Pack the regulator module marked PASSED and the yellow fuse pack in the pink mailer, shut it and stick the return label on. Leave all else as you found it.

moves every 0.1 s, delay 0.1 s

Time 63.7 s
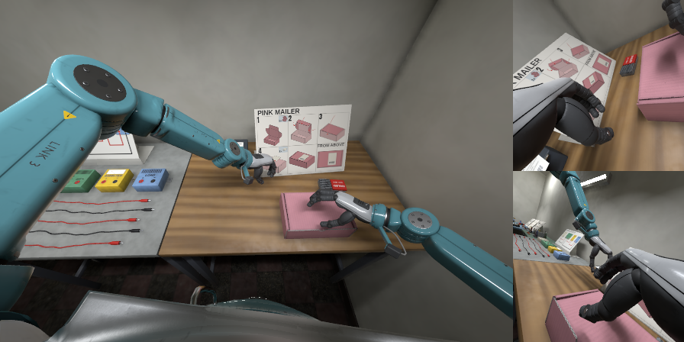C548 R548621316436576510446446565055t515512625i521582625m504582626e622585234 L507627357516598506427516433030t515476624i521431625m504431626e437533315 E506548

R512494513523490489500 L476509518527501511500t500493499i500505499m500503499e478524499
R513493514524493488500 L479508517525507512500t500498500i500501500m500501500e480524498
R514494513524496487500 L482508514522511514500t500495499i500504499m500503499e481525497
R515494514522500485500 L486506511518515515500t500501500i500498500m500499500e482521496
R516494516521504484500 L489505509515518517500t500501500m500499500e485515496
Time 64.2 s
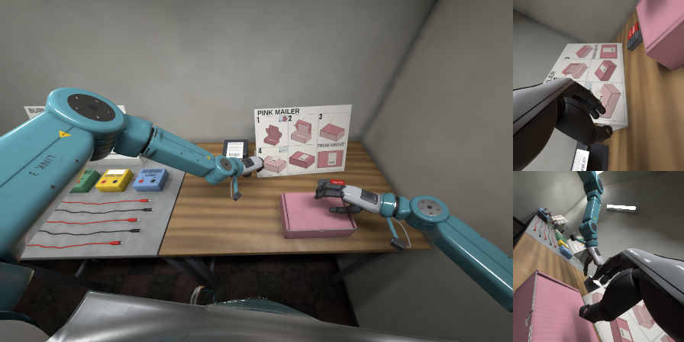C548 R555618324450579535427440532055t515512625i521582625m504582626e619588235 L496631367500588548417526451022t515472623i521435625m504434625e427544314 E506548

R517493518517509482500 L491504507513520517500t500502501e490508497
R517493519511514480500 L492504506512521517500
R516491519504515482500e517472510 L493503506510520516500
R514491518499514485500e509483513 L493503505509518515500
R513492517495514488500e500496514 L493503505509517514500
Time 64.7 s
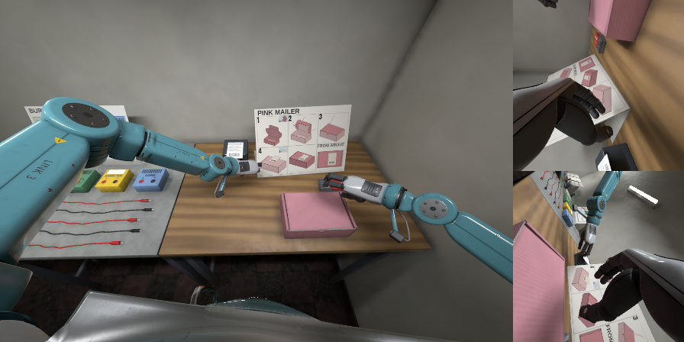C548 R565614335485581557416459536055t515512625i521582625m504582626e625578237 L491633371496575567401505488026t515473624i521433625m504433625e423547313 E506548

R511493515493513491500e495504514 L492504505510519515500
R508495511494510493500 L492504505510520517500
R505498506497506496500 L492503506510520518500
R502500502499502499500 L492503506511520517500
L491504506511521517500
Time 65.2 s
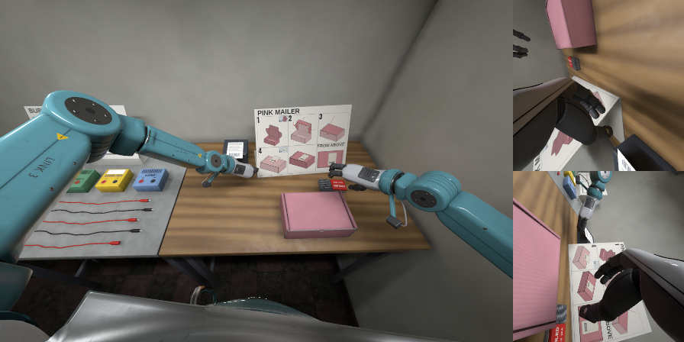C548 R570611340505586551419474553055t515512625i521582625m504582626e624579243 L487634375502560580406474522026t515473624i521433625m504432625e425544313 E506548

L490504506510521517500
L491503506510520517500
L491504506511520517500
L492503507511520517500
L491503507511520517500
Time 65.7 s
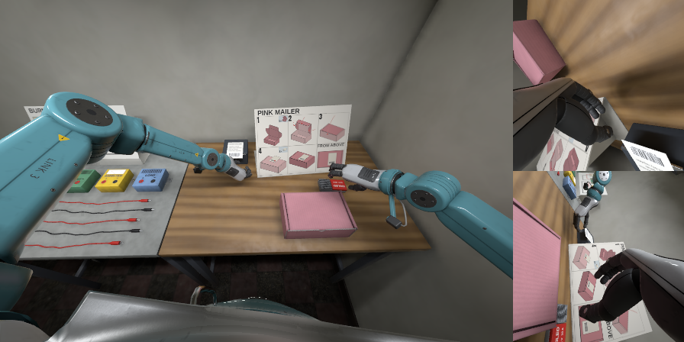C548 R570612340505586551419474553055t515512625i521582625m504582626e624579243 L483635378517547587432442545026t515473624i521433625m504432625e425545313 E506548

L491503507511520517500
L490504507511521518500
L490503508510521518500
L491502508510520517500
L491503508511520517500e496508498
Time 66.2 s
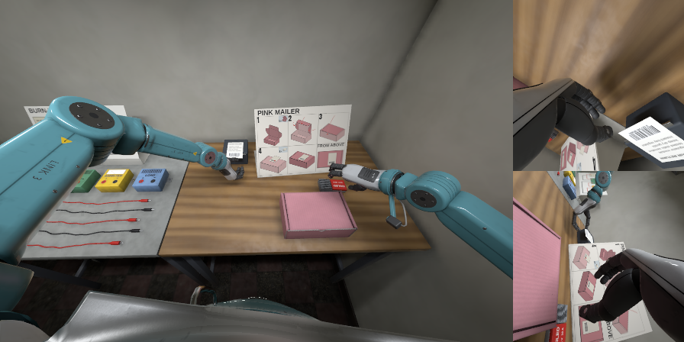C548 R570612340505586551419474553055t515512625i521582625m504582626e624579243 L478636382537538585474417549026t515473624i521433625m504432625e425547313 E506548

L491503507511520517500e492513497
L489503508511520517500e490515496
L491502508510519516500e492513496
L493502507508515513500e495511497
L495501505506510508500e497507498
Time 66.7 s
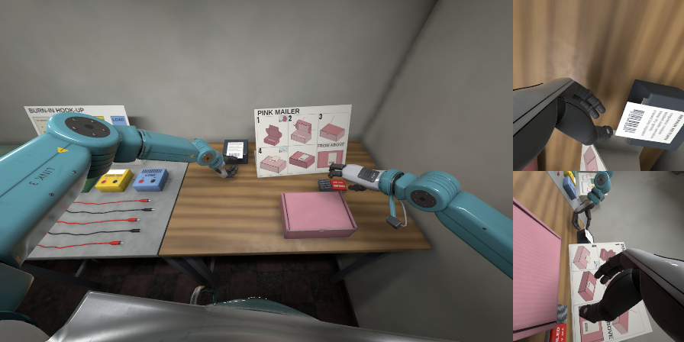C548 R570612340505586551419474553055t515512625i521582625m504582626e624579243 L475638385555537575516407534026t515473624i521433625m504432625e421553312 E506548

L498500502503505504500e498503499
hold
hold
hold
L500500509
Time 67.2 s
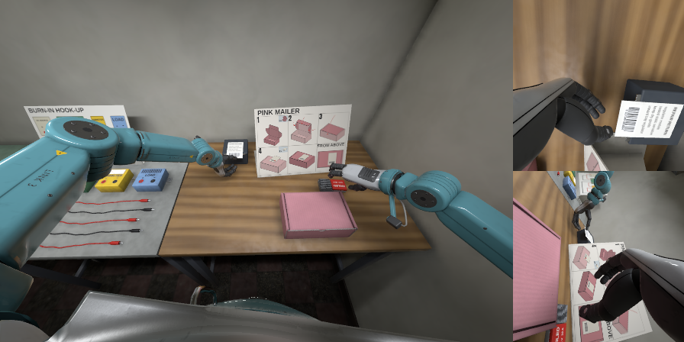C548 R570611340505586551419474553055t515512625i521582625m504582626e624579243 L474638386557538573523407529026t515473624i521433625m504432625e420554311 E506548

L500500516t500498500i500501500m500502500
L501500517t500497500m500501500
L500500515t501492498i500503499m500502499
L500500513t500498500i500503500m500503500
L499500511t500497499i500501500m500501500
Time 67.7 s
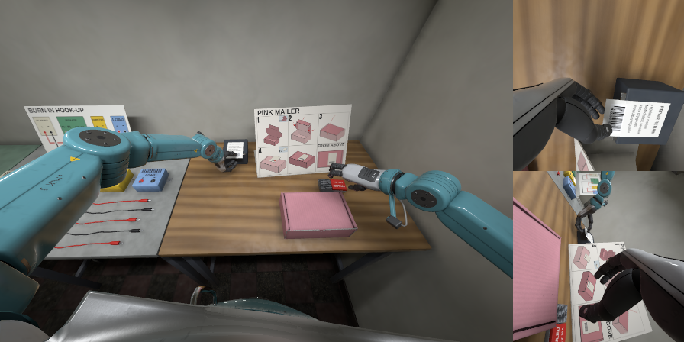C548 R570611340505586551419474553055t515512625i521582625m504582626e624579243 L474638393557538573523407530019t516469624i521435624m504434625e424559311 E506548

L500500507t500494498i500503499m500502499
Lt499501501i500501501m500501501
Lt500499500i500501500m500501500
L499500500t500504502i500498501m500500501
Lt500498501i500504500m500505500
Li500503500
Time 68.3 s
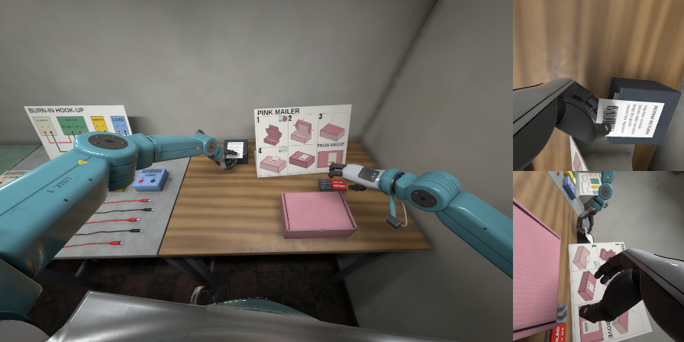C548 R570611340505586551419474553055t515512625i521582625m504582626e624579243 L474638396557537573523407529016t515468624i521436625m504436625e427561311 E506548

Lt500495500i500504500m500505500
Lt500495500i500504500m500505500
Lt500495500i500504500m500505500
Lt500495500i500504500m500505500
Lt500495500i500505500m500505500
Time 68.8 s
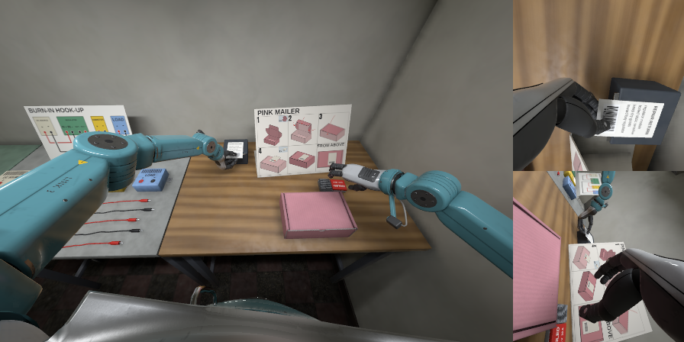C548 R570611340505586551419474553055t515512625i521582625m504582626e624579243 L474638396557537573523407529003t515462625i521443625m504445625e427561311 E506548

Lt500499500m500504500
Li500505500m500501499
Lt500494498i500501499m500502499
Lt501487496i499504498m500503498
Lt502482493i499507496m500505497
